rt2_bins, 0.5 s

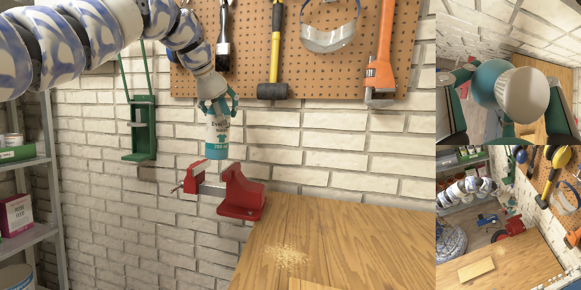R 889 245 1135, 57 26 -78, 47 -88 5, 59, tips 0 -58 145, 17 14 144, -28 17 145. Camera 559 -383 1171, 43 89 -17, 90 -43 2

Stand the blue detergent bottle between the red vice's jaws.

0 127 129 127 128 129 128 176 128 128 128 128 128 129 128 128 128
